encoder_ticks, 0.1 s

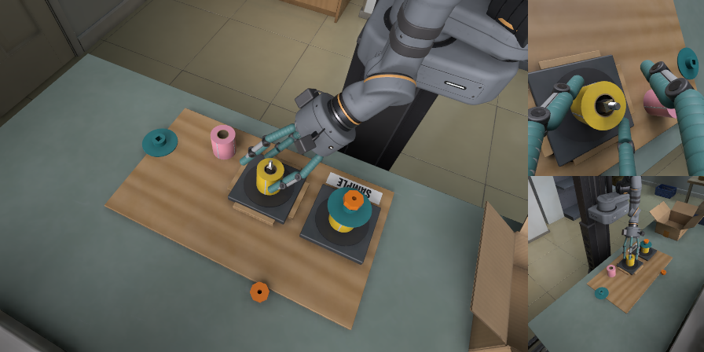R joints -74 111 45 132 34 -44 100, 424 -179 100, 34 -55 -76, 39 -65 65, 80. Torso joints 742. Camera 774 -25 687, -48 -21 -85, -44 90 3
1212,3307,2564,3550,2435,1545,3191,80,742

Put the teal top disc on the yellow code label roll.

1300,3282,2470,3558,2375,1677,3074,80,742
